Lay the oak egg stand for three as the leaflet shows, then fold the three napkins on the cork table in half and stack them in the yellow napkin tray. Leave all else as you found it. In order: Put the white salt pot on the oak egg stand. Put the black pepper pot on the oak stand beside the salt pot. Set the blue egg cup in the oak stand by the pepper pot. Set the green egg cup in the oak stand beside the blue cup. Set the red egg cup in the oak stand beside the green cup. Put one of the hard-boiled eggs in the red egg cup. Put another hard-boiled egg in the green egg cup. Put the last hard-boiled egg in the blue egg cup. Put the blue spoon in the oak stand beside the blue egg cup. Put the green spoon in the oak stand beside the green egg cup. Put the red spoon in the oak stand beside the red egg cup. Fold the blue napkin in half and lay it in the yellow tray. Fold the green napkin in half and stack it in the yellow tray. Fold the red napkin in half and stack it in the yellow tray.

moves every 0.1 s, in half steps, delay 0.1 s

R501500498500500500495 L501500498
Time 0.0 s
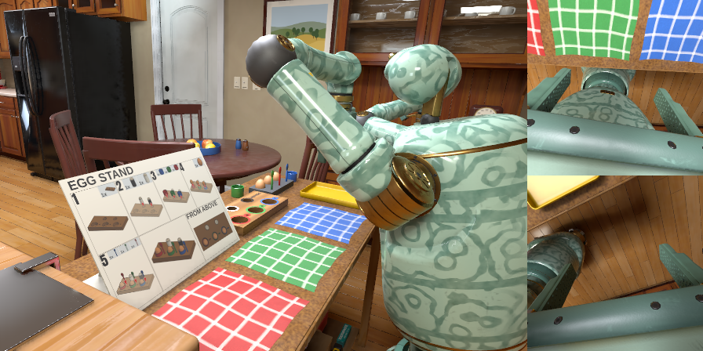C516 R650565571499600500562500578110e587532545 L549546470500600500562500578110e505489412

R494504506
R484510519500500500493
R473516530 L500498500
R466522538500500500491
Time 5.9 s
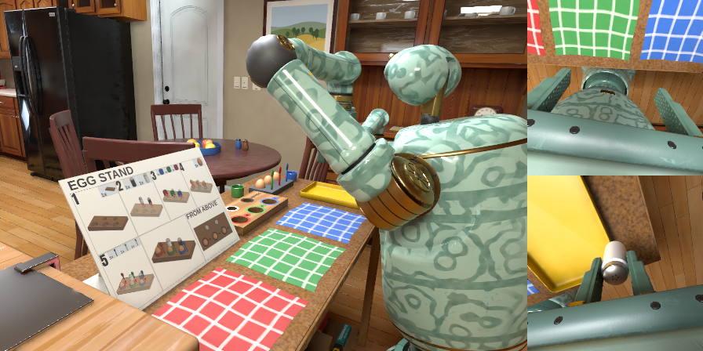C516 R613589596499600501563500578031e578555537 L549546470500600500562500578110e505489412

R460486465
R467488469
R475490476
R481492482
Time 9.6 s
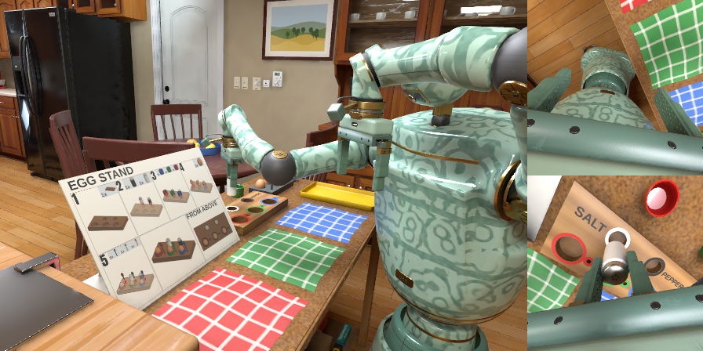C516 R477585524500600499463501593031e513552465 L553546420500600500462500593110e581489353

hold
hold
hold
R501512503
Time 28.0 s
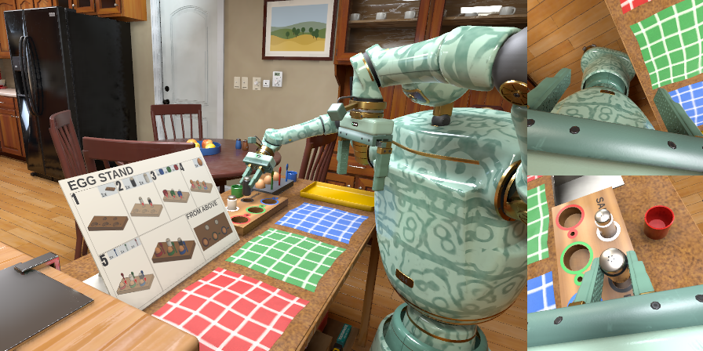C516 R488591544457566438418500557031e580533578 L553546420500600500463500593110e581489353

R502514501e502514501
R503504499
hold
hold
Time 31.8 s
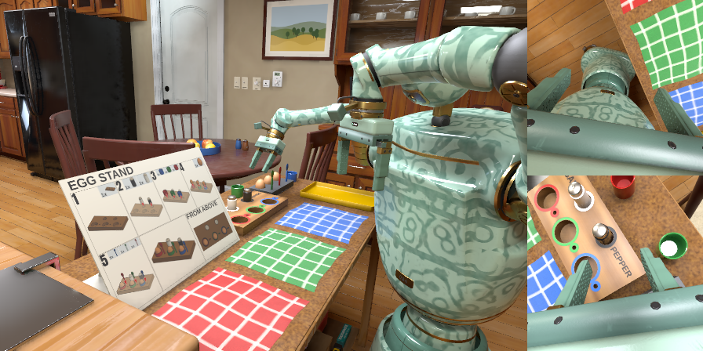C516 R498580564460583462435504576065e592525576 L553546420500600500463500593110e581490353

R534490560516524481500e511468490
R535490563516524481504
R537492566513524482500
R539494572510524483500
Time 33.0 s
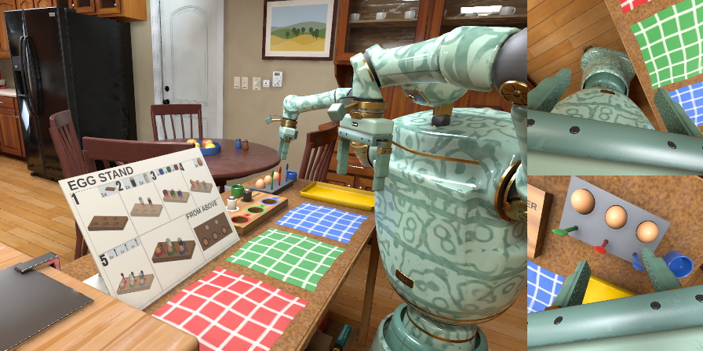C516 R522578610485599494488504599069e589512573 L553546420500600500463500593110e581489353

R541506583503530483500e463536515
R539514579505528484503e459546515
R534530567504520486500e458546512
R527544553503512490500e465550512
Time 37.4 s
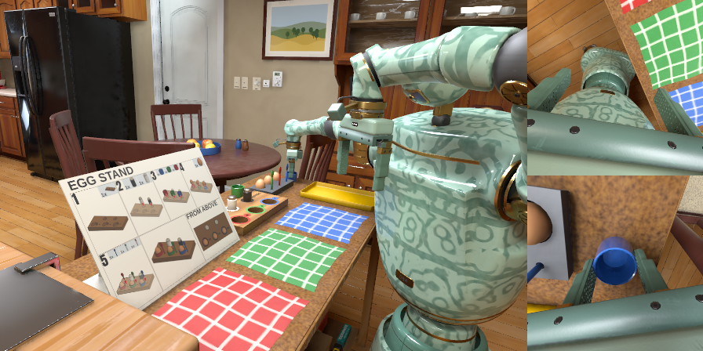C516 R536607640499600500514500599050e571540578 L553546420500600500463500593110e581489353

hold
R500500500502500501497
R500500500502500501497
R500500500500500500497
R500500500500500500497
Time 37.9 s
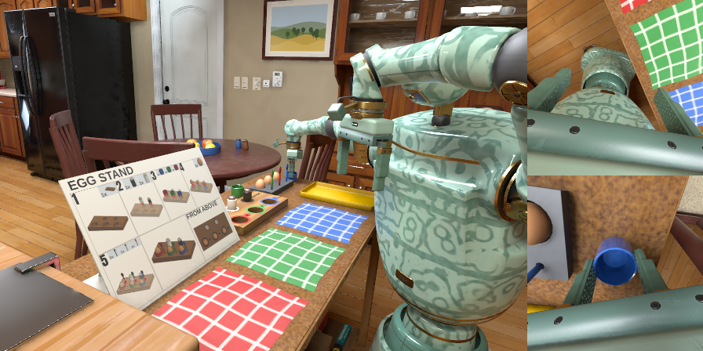C516 R536607640499600501514499599050e571539578 L553546420500600500463500593110e581489353

R500500500500500500497
R502496501499500502497
R501482498500500500497
R501464498500500500497
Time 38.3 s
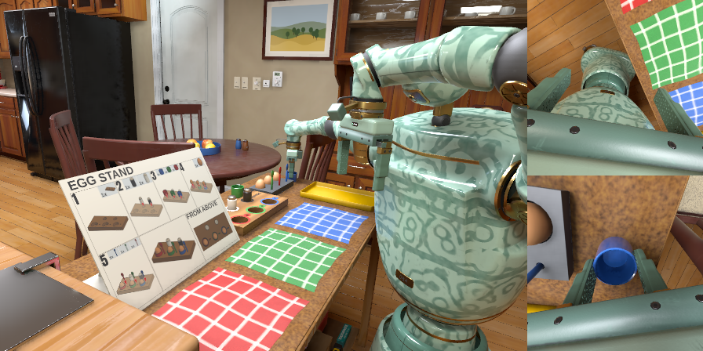C516 R536607640499600500514500599050e571540578 L553546420500600500463500593110e581489353

R504448498500500500497
R504438498500502500497
R503426495500500500497
R501418491499500502497
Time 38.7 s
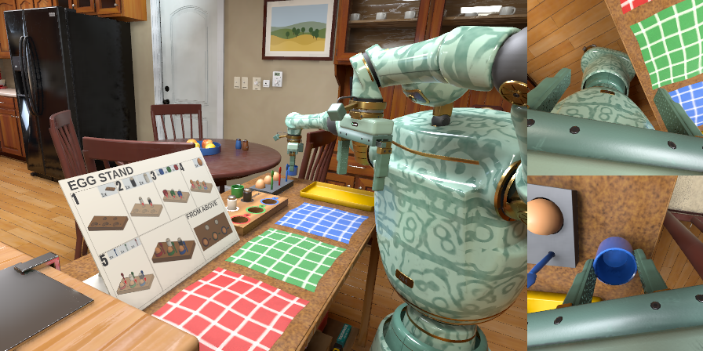C516 R536597640499600500514500599050e574535578 L553546420500600500463500593110e581489353

R498414480499500502497
R494418464500498500497
R485440440500492500497
R478468419500486500497
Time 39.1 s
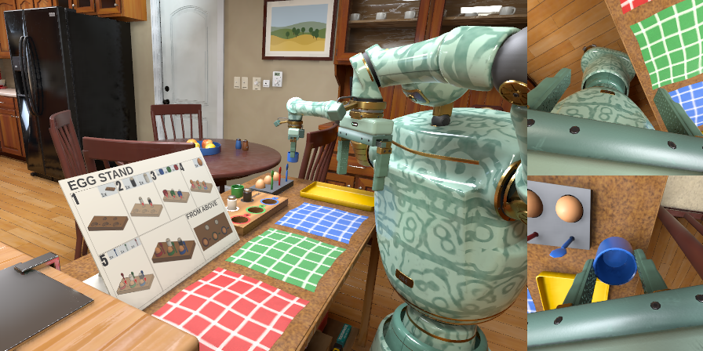C516 R535580636499600501513499599050e579525577 L553546420500600500463500593110e581489353

R474488407499484502497
R472498402497484501497e546480490
R472500402497484501497
R473502405497484501497
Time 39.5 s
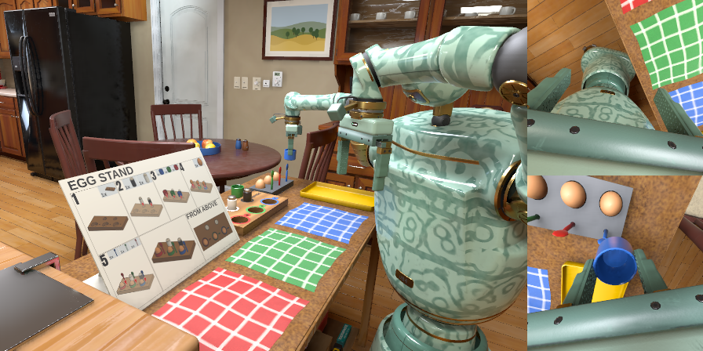C516 R530576618499600501503499600050e589518575 L553546420500600500463500593110e581489353

R473502405497486501497
R472502402498486499500
R472500399498484499500
R471500401497484501500e497494498
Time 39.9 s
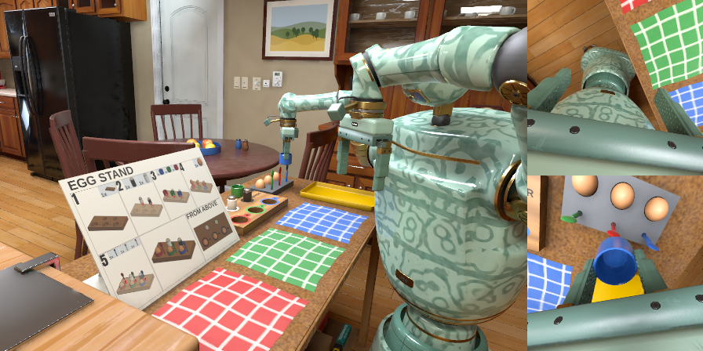C516 R524576598499600501493499600050e593514573 L553546420500600500463500593110e581489353

R472502402499484502500
R471502404499486502500
R472502402497486501500
R471502401497484501500
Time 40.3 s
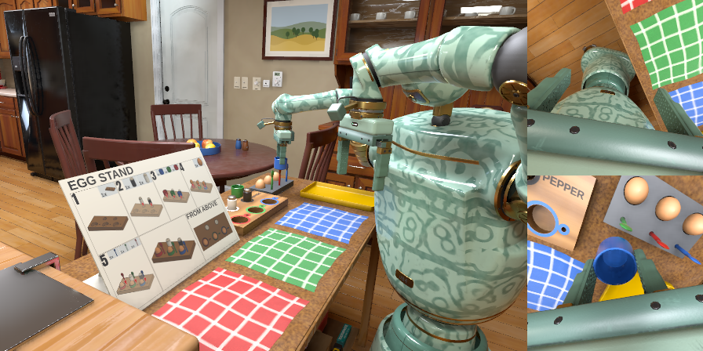C516 R519577578499600502482498598050e591512573 L553546420500600500463500593110e581489353

R473512405498486499500e462506505
R473524409498488499500
R476538420
R482548433
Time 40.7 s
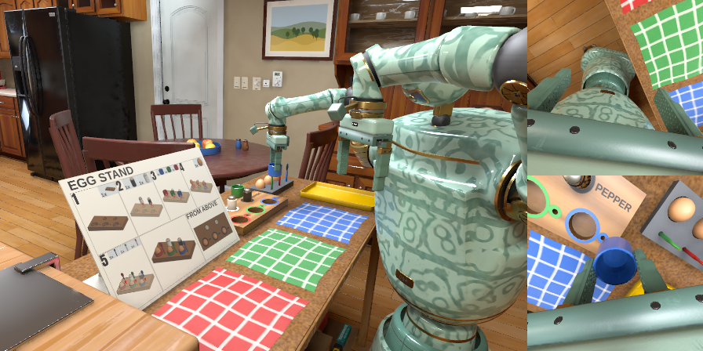C516 R512580557500600501471499596050e581513573 L553546420500600500463500593110e581489353

R486552450499500502500
R491550464
R494546478
R499540490
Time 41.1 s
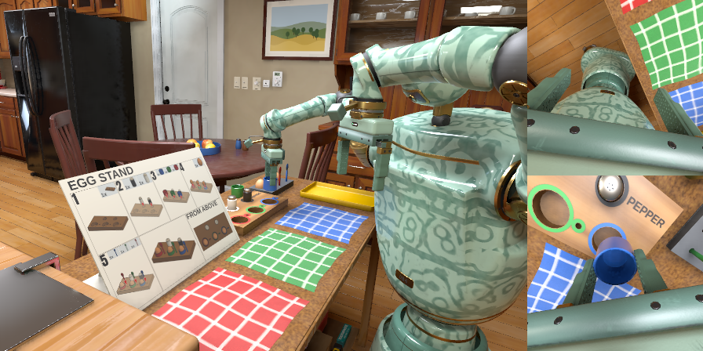C516 R510590548499600501471499596050e575516574 L553546420500600500463500593110e581489353

R500530496
R501520498
R500510500500498500497
R502504501500498500497e501508503
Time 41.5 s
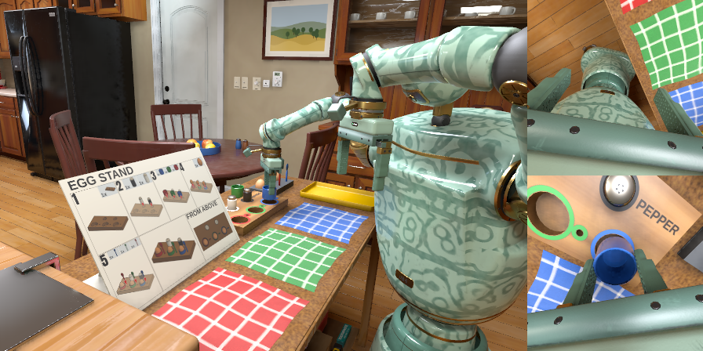C516 R509597546499600500471499596050e572518575 L553546420500600500463500593110e581489353

R502500501500500500497
R500498500500500500497
hold
hold
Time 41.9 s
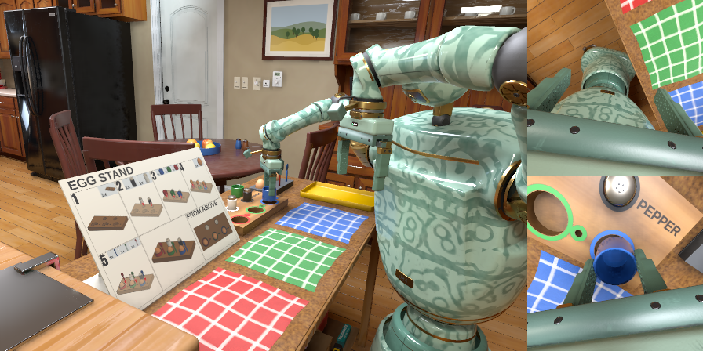C516 R509598546499600500471500596050e572519575 L553546420500600500463500593110e581489353

hold
R504500498
R503502495
R503504495498502499500
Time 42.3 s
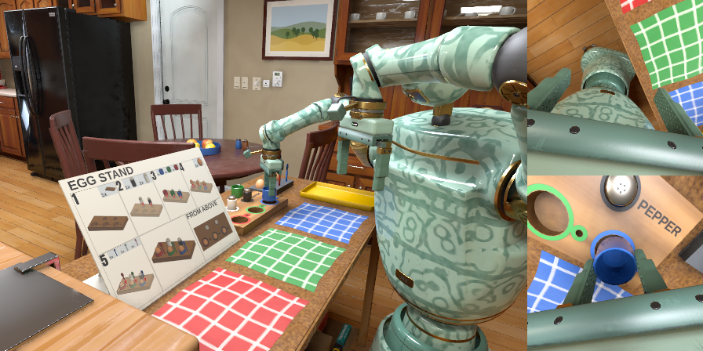C516 R510598546500600500471499596050e572519575 L553546420500600500463500593110e581489353

R503504495
hold
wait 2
R502500501500500500497
R502502501500500500497
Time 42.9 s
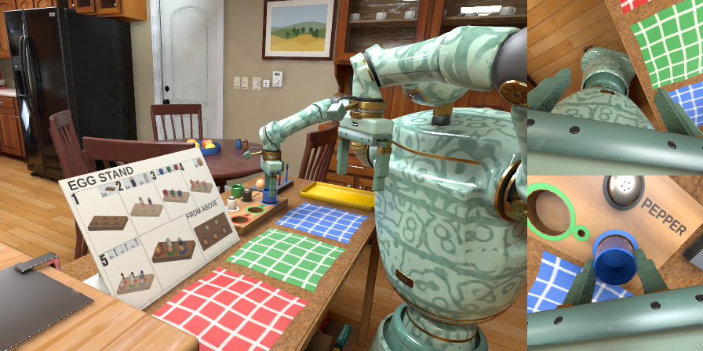C516 R510599545500600500471500596050e572519575 L553546420500600500463500593110e581489353

R503506499500500500497
R503512499500500500497
R503514499500500500497
R500514500500500500497
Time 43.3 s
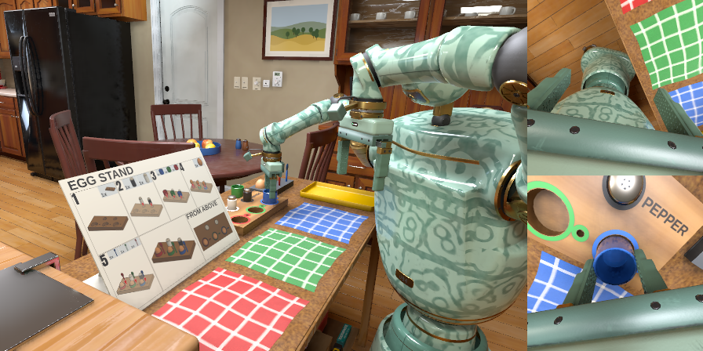C516 R510600545500600500471500596050e571520575 L553546420500600500463500593110e581489353

R500512500
R500514500500500500497
R501514498500500500497
R501512498
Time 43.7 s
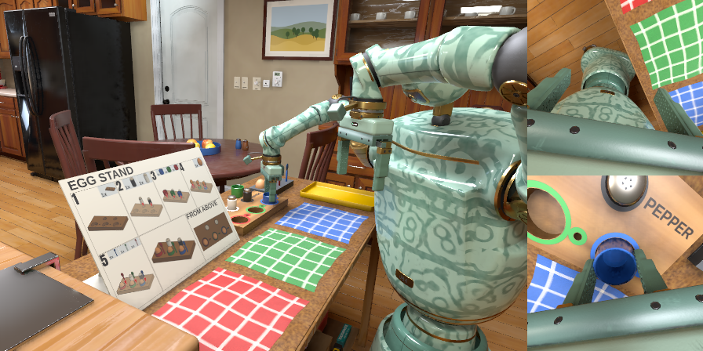C516 R510603545500600500472501596050e570521575 L553546420500600500463500593110e581489353

R502506501
R502502501500500500497
hold
hold
R502502501500500500514
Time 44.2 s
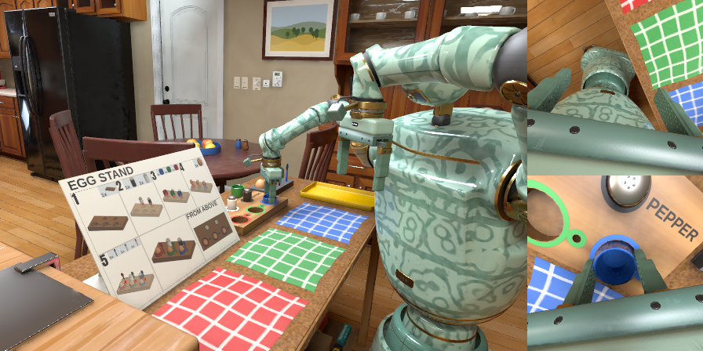C516 R510605545500600500471501596050e569521575 L553546420500600500463500593110e581489353

hold
hold
hold
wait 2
R500480500
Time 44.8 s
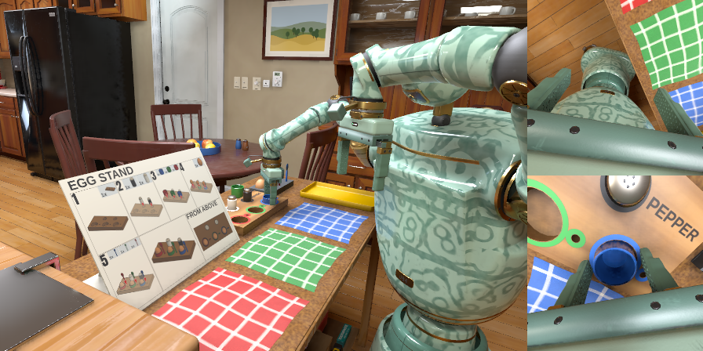C516 R510605545500600500471501596064e569521575 L553546420500600500463500593110e581489353

R500462500500500500504
R499446502
R496442507e514490499
R479446523
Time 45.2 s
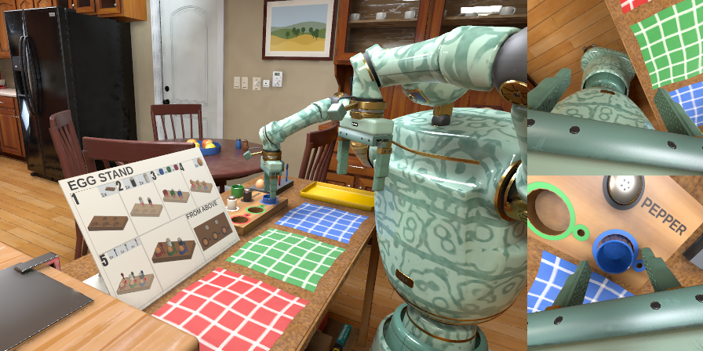C516 R510597545500600500471500596068e571519575 L553546420500600500463500593110e581489353

R462456540
R446476556
R435490566
R432500571
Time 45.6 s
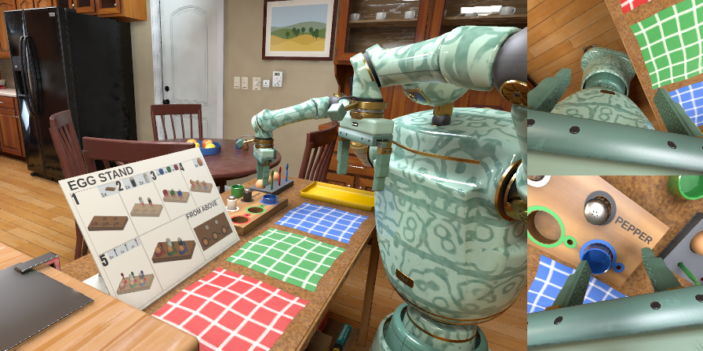C516 R499589556500600499471501596068e568521575 L553546420500600500463500593110e581489353

R432502571502500501503
R432500571e451548496
R433502569
R440516562
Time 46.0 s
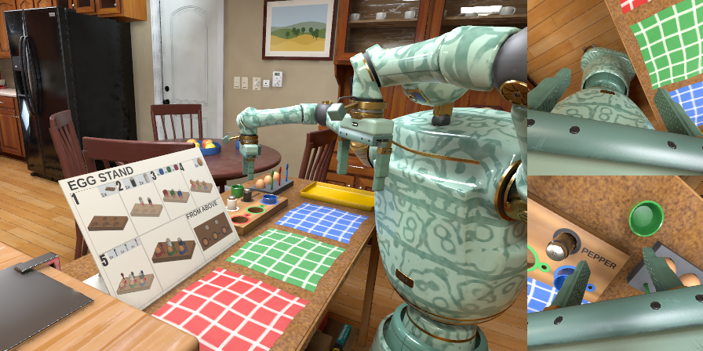C516 R487589569500600499471501596071e560527574 L553546420500600500463500593110e581489353

R451534550502500501500
R472550532
R486558515502500501497
R497554505502500501497
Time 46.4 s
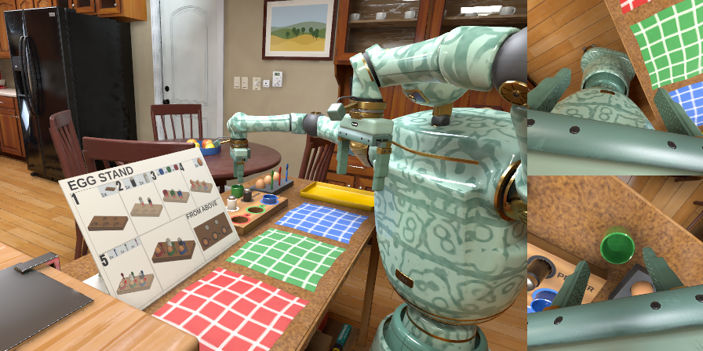C516 R478597578500600498471502596071e550537572 L552546420500600500463500593110e581489353

R500546500502500501497
R500534500
R500524500
R502512501
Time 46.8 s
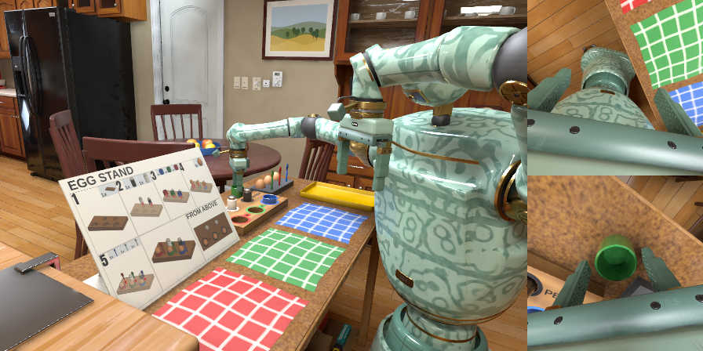C516 R478606578500600499471501596068e549539571 L553546420500600500463500593110e581489353

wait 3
R501500498500500500497
R501500498500500500497
hold
R500498500
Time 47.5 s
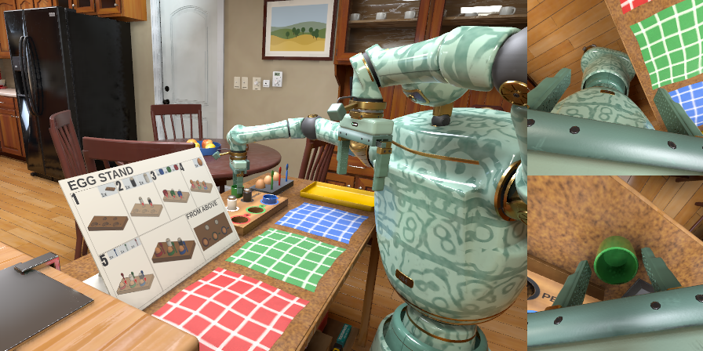C516 R478608578500600499471501596068e549539571 L553546420500600500463500593110e581489353

R500498500500500500497
R500498500500500500497
hold
R502498501499500502497
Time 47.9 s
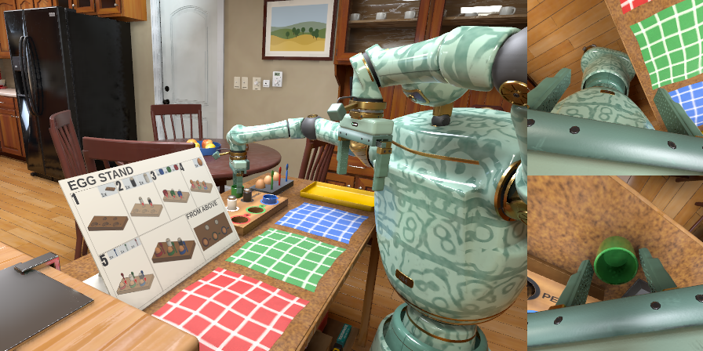C516 R478607578500600499471501596062e548540571 L553546420500600500463500593110e581489353

hold
R502498501500500500497
hold
R501500498500500500497
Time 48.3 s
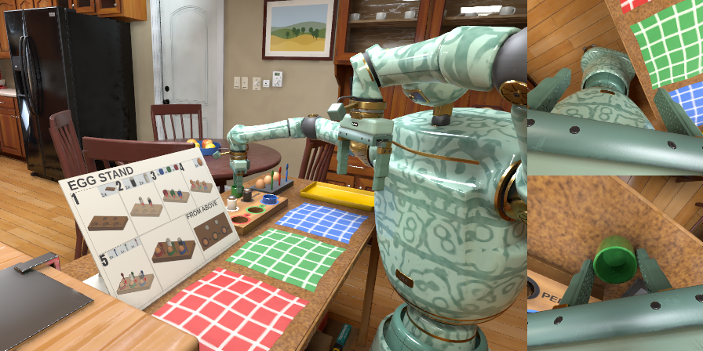C516 R478607578500600499471501596056e549539571 L553546420500600500463500593110e581489353

hold
R500498500500500500497
R500498500
R500498500500500500497
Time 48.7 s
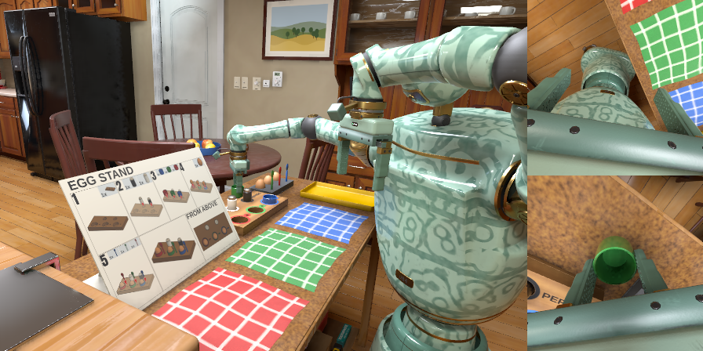C516 R478607578500600499471501596050e549539571 L553546420500600500463500593110e581489353

hold
R502498501502500501497
R502500501500500500497
R501498498500500500497
R501498498500500500497
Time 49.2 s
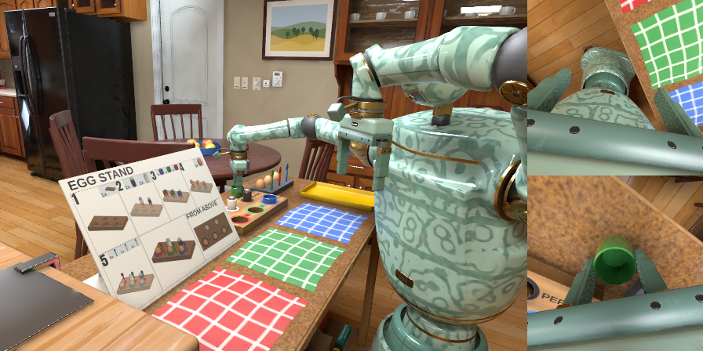C516 R478607578500600499471501596049e549539571 L553546420500600500463500593110e581489353

R500498500500500500497
R502500501500500500497
R500490500500500500497
R502472501500500500497
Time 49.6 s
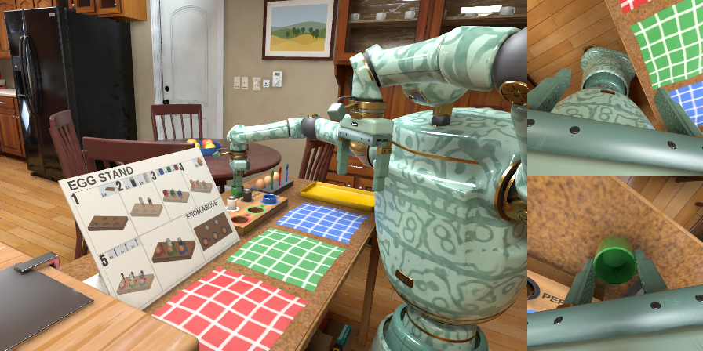C516 R478607578500600499471501596049e549539571 L553546420500600500463500593110e581489353

R500454500500500500497
R503442499500500500497
R501432498500500500497
R502422497500502500497
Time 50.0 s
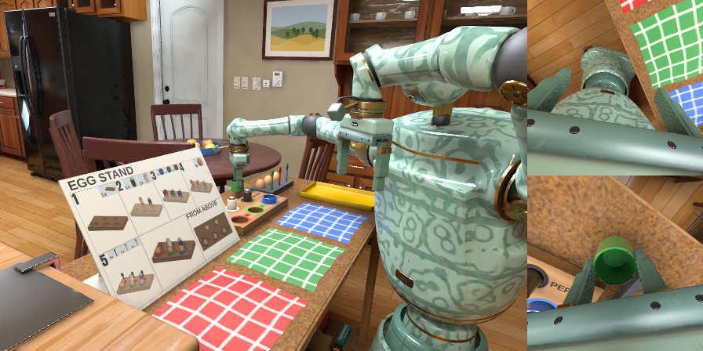C516 R478600578500600499471501596049e550538572 L553546420500600500463500593110e581489353

R508424479500502500497
R518436455500500500497
R528456430500498500497
R532478415500500500497e524478507
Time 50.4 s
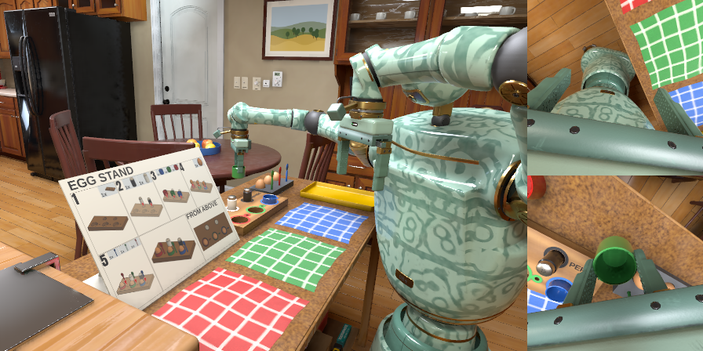C516 R479585574500600499471500596049e552534572 L552546420500600500463500593110e581489353

R536496409e522484506
R535502407
R536500405
R536498405
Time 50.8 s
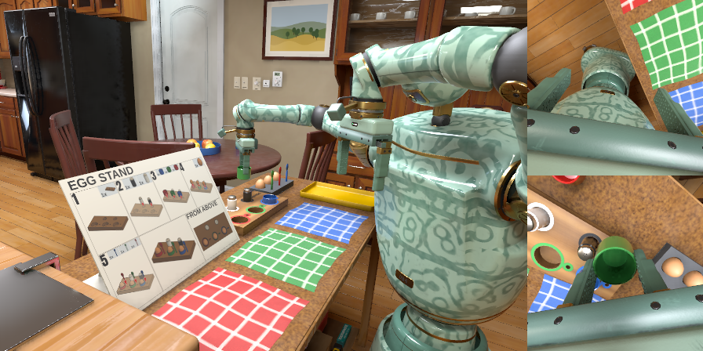C516 R487582553499600500471500596049e557529574 L553546420500600500463500593110e581489353

R536500405
R536502405497500498500
R534508411
R530520422
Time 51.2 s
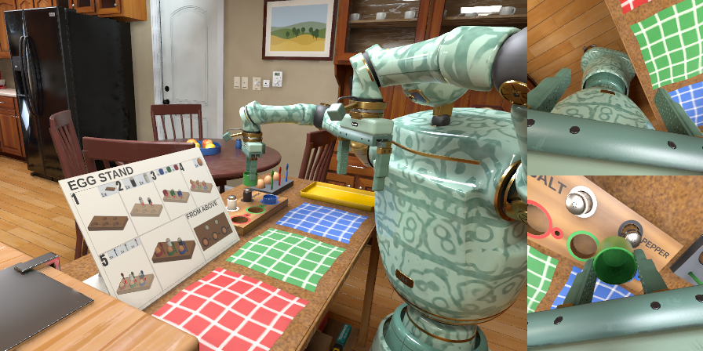C516 R493582537500600500472500596049e556529573 L553546420500600500463500593110e581489353

R523536439
R514550464
R508552484
R504546493500498500497
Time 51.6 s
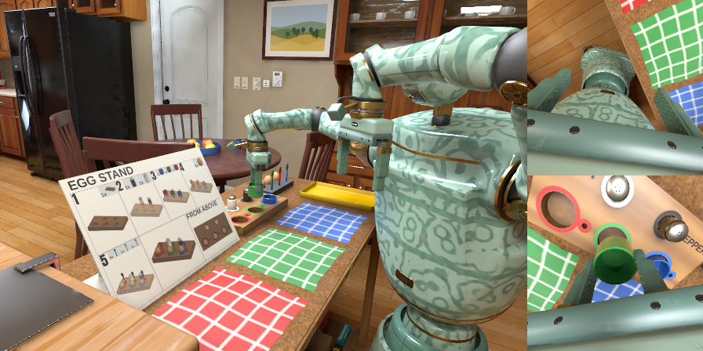C516 R498589524501600499472501596049e552533572 L553546420500600500463500593110e581489353

R501536498500498500497
R500526500499500502497
R500514500499500502497
R503506499
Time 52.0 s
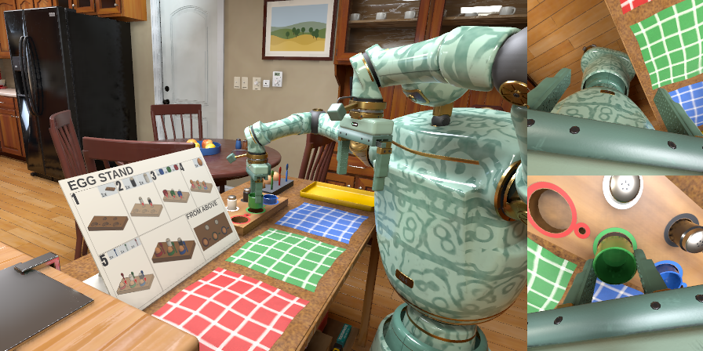C516 R498597524501600499471501596049e551534572 L552546420500600500463500593110e581489353

R503500499500500500497
R500498500500500500497
R500498500
R502500501500500500497
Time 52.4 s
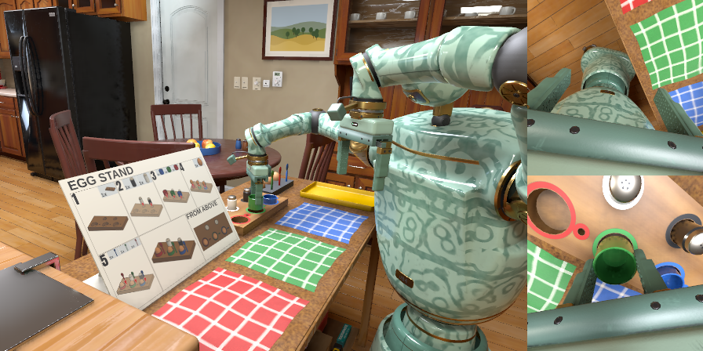C516 R498598523501600499471501596049e551534572 L553546420500600500463500593110e581489353

R503502499500500500497
R503506499
R501512498500500500497
R502514501500500500497
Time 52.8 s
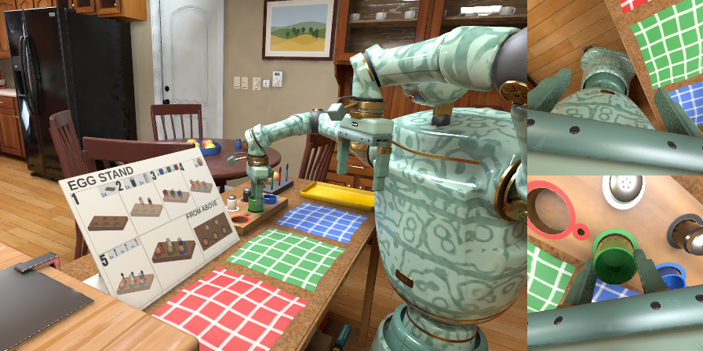C516 R499599523501600499471501596049e551534572 L553546420500600500463500593110e581489353

R502514501500500500497
R502514501500500500497
R500514500500500500497
R500514500500500500497
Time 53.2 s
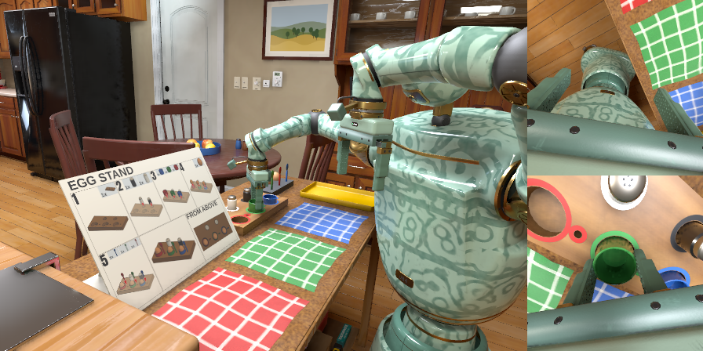C516 R499603524501600499471501596049e551535572 L553546420500600500463500593110e581489353

R500514500500500500497
R502510501500500500497
R502504501500500500497
hold
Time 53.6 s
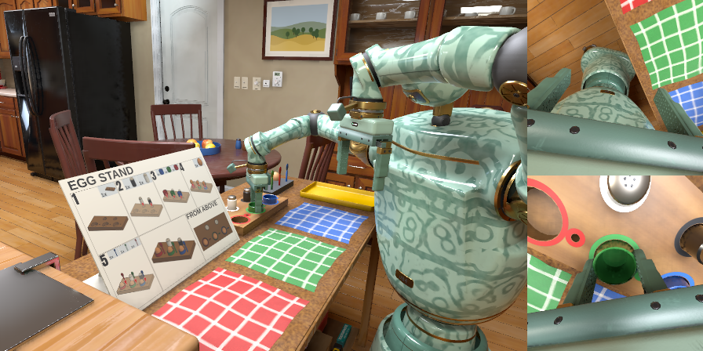C516 R499605523501600499471501596049e550536572 L553546420500600500463500593110e581489353

hold
R500500500500500500515
hold
hold
hold
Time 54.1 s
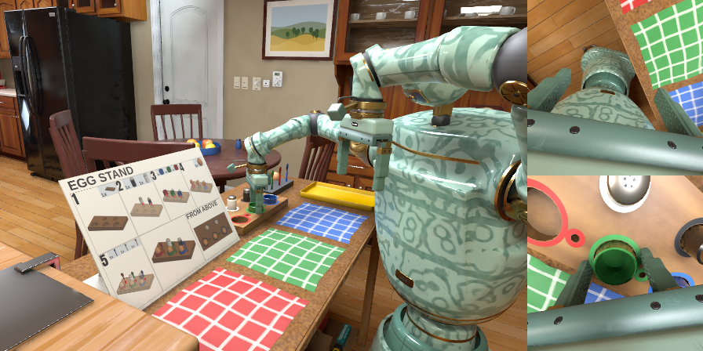C516 R498605524501600499471501596064e550536572 L553546420500600500463500593110e581489353

R503500499
hold
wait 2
R500480500
R500462500500500500503
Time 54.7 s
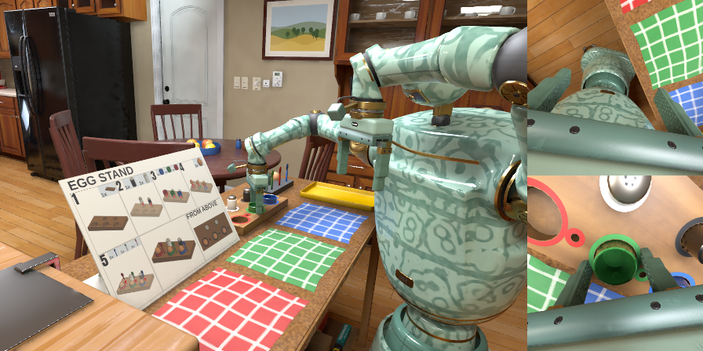C516 R499605523501600499471501596064e550536572 L553546420500600500463500593110e581489353

R499448502
R495444501500500500503e503500502
R476446509500496500500e492514498
R452454518500492500500
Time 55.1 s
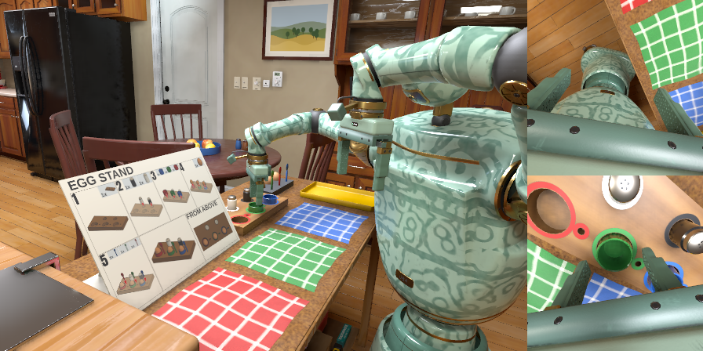C516 R498596524501600499471501596069e552534572 L553546420500600500463500593110e581489353

R431474526500488500500
R416490531500484500500
R412500534502484501500
R411502533502484501500
